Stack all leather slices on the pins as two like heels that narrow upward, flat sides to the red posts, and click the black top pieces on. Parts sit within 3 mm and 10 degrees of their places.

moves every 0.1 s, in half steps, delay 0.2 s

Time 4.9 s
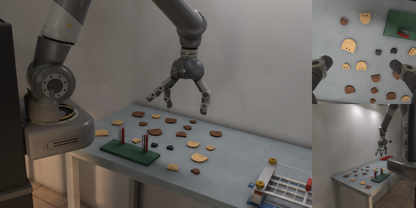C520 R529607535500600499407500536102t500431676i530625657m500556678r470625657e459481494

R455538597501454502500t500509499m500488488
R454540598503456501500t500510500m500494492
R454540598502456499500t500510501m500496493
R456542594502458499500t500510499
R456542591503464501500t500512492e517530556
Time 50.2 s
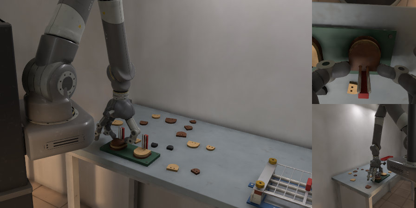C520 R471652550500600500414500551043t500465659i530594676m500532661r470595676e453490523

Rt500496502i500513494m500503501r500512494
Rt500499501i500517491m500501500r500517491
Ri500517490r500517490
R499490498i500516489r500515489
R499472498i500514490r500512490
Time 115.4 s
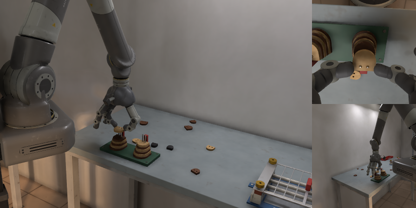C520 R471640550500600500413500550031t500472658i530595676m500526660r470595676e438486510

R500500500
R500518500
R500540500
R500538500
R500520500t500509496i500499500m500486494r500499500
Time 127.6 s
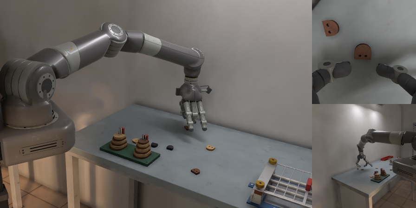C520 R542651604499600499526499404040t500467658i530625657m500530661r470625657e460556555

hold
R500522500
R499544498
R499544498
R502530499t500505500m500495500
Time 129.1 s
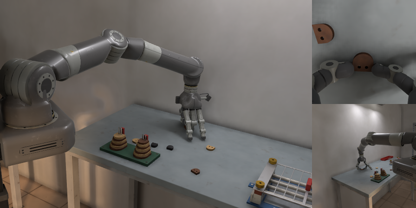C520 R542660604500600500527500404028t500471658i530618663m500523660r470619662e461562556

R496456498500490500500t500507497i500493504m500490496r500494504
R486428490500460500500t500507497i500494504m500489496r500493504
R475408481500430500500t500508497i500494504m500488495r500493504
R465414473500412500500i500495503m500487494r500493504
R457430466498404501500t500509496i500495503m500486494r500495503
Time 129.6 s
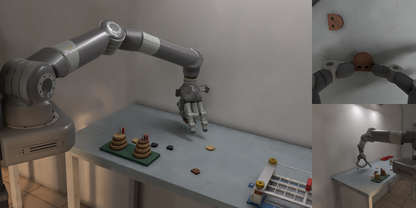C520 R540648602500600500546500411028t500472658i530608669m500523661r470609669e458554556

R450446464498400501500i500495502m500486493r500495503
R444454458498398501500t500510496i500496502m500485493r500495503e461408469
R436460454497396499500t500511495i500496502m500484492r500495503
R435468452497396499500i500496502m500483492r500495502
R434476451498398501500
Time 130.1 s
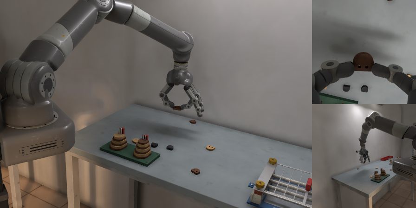C520 R527631592500600501599500485028t500472658i530601673m500523661r470601673e448526550

R435482448498398501500i500496502r500497501
R435486448498398501500
R433490449497398502500e484442443
R433496449497398502500e484450443
R433500449498398501500e488454440
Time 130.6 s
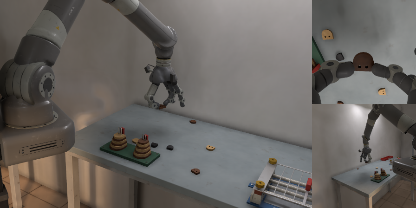C520 R509626578501600501567499574027t500472658i530596676m500523661r470596675e441503534

R432504447498398501500
R433506449498398501500
R433510449498398501500
R433514449498398501500
R428520445498402501500
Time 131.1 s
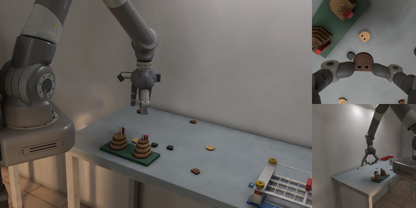C520 R490627564500600501474500597027t500472658i530595676m500523661r470596675e438490517

R425528445500410500500
R439532455500440500500
R459532470498472501500
R480522485498490501500
R494510495
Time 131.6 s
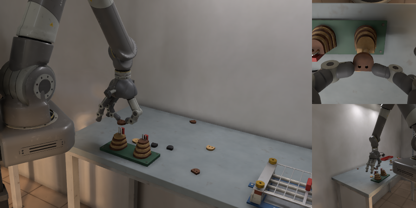C520 R472634551501600500415500552027t500472658i530595676m500523661r470596675e436484505

hold
hold
hold
R501500502
R502502503
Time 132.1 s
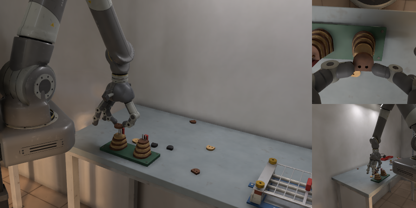C520 R470636550500600500413500550027t500472658i530595676m500523661r470596675e436485506

hold
R501502502
R500502500
R500504500
R500506500
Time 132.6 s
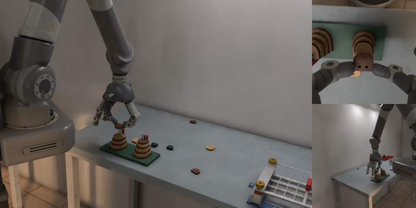C520 R471636550500600500414500550027t500472658i530595676m500523661r470596675e437485507

R500510500
R500512500e502504513
R500512500e502506513
R500512500e502504510
R500510500
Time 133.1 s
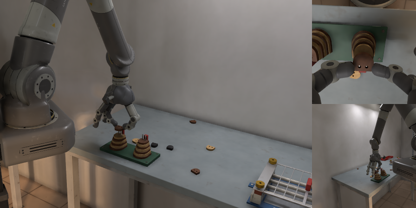C520 R471639550500600500414500550027t500472658i530595676m500523661r470596675e438486509

R500510500
R500512500
R500512500
R500510500
R500510500
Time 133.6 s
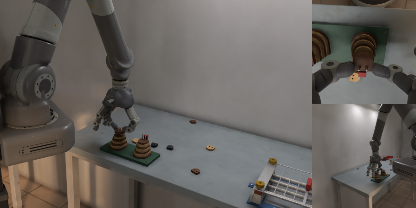C520 R471642550500600500414500550027t500472658i530595676m500523661r470596675e439487511

R500512500
R500510500t500508496m500488494r500499501
Rt500502499m500496499r500499500
Rt500499500m500501500r500500499
R500500500t500497500m500503500r500501500
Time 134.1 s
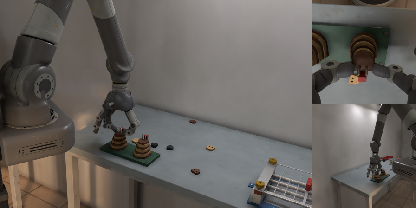C520 R471644550500600500414500550028t500472658i530595676m500523661r470595676e440489513

Rt500496500m500504500r500501500
Rt500495500i500502499m500506500r500502499
Rt500497500i500515492m500506500r500515492
Ri500520489m500504500r500517491
Ri500519488r500516490
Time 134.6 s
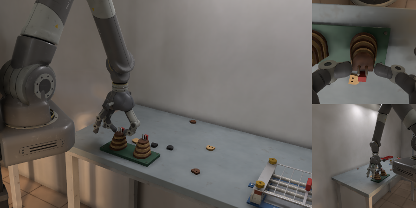C520 R471644550500600500414500550036t500468658i530596675m500528661r470597675e440489513

R500494500t500503500i500517487m500498499r500517487
R500474500t500506499i500509493m500494498r500510492
R505458504500502500500t500501500i500507494m500499499r500508493
R523458523500508500500t500504499i500499500m500494498r500501500
R542478544500514500500t500499500i500502498m500500501r500503498
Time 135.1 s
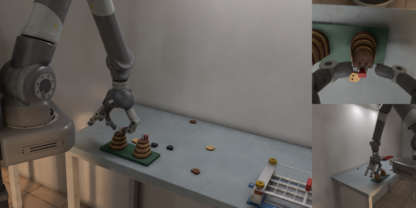C520 R471641550500600500414500550033t500470658i530623659m500527660r470622659e439487512

R559524561498520501500t500502499i500499501m500495499r500499501
R563560563498522501500t500499500i500502498m500502501r500501499
R546570546500518500500i500501499
R523558523502510499500e526542548
R507532507
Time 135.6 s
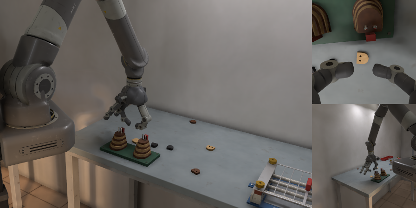C520 R484645564499600499423500563031t500471657i530623658m500525659r470624658e444493519

hold
hold
hold
hold
hold
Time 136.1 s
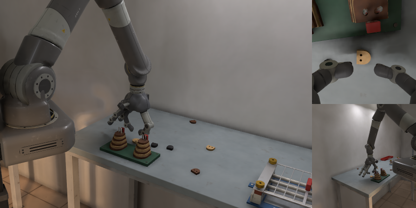C520 R486651565500600500424500566033t500470658i530624657m500527660r470625657e448499526

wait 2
R498524501
R498546501
R501544502
R500530500t500505500m500496500
R499516498t500513500m500488500
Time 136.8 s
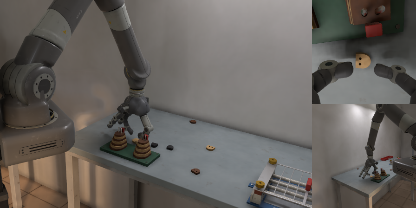C520 R485656565500600500424500565033t500470658i530624657m500527660r470625657e450502528

Rm500488500
Rt500510500m500495500
R500500500t500500498i500498502m500494496r500498502
Rt500499497i500496504m500493495r500495504
Ri500495505r500494505
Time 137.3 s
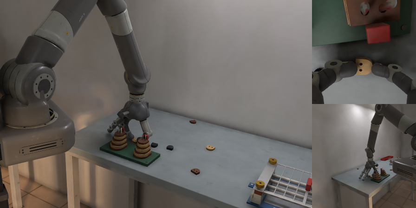C520 R485659565500600500424500565022t500477660i530624657m500523662r470625657e452504530

Rt500503498i500492506m500493498r500494505
Rt500505498i500495504m500493498r500493505
R500496500500498500500i500496503r500493505
R502482499500496500500t500506497i500494504m500492497r500494504
R504464502500492500500t500506497m500490496r500494504
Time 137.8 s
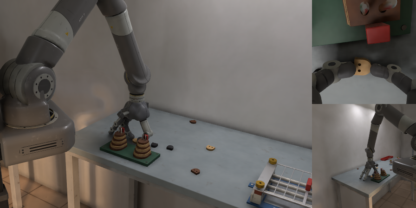C520 R485660565500600500424500565022t500475658i530616664m500520660r470617663e452505530

R514440513500472500500t500507497i500494504r500494504
R526432523500454500500i500493504m500489495r500494504
R541468538500448500500t500508496i500493504m500488494r500495503
R548516545500450500500t500509496i500494503m500487494r500495503e538536520
R537546535498460501500i500495503m500486493r500496502
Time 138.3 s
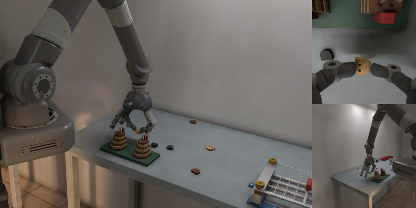C520 R488648568500600500412500548022t500475658i530609669m500520661r470608670e451499524

R520552518499474503500t500510495i500496503m500485493r500496502
R508540504503488505500i500496502r500496502
R504526499504496509500i500496502m500484492r500495502
R503516501504500509500t500511494i500496502m500483491r500495502
R500512500503502508500t500508496m500487494r500497501
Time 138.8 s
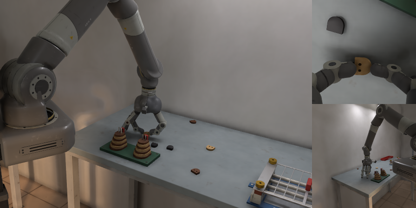C520 R496657575498600500402498518022t500475658i530601673m500520661r470601673e461509529

Rt500503499i500501500m500495498r500502500
Rt500499500i500502499m500501500r500502499
Rt500498500m500502500r500502499
Rt500496500m500504500
Rt500495500m500505500
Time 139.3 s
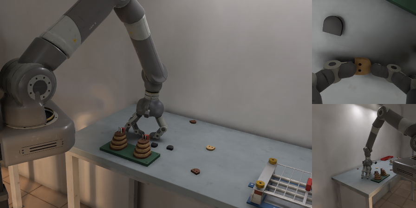C520 R497659575492600502402492519022t500475658i530599674m500520661r470599674e466511527

Ri500512493m500505500r500512493
Rt500498500i500516490r500516491
Ri500516489m500502499r500516490
Ri500514490r500513490
Ri500510492r500509492
